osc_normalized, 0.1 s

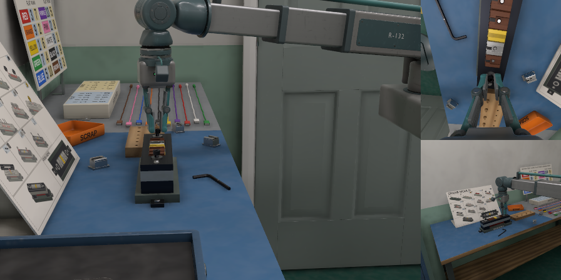R 759 222 949, 1 0 -100, 99 17 1, 12. Base. Camera 743 1370 1217, -8 -96 -25, -100 8 0

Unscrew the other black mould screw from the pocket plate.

[0.001, 0.003, 0.003, 0.000, 0.006, 0.295, 1.00, 0.000, 0.000, 0.000]
